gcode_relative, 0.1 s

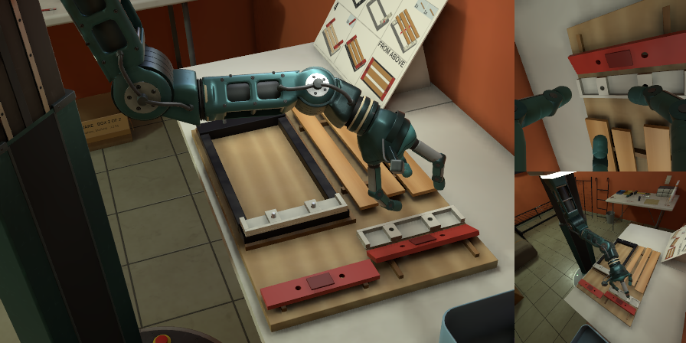R 528 231 918, 41 21 -89, -91 4 -41, 71, tips 0 -44 152, 38 22 153, -38 22 153. Base. Camera 700 -623 1590, -39 70 -59, 90 43 -7

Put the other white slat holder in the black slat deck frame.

G91 G1 X2.2 Y-0.4 Z-0.1 A-1.5 B-0.5 C3.2 S70.5
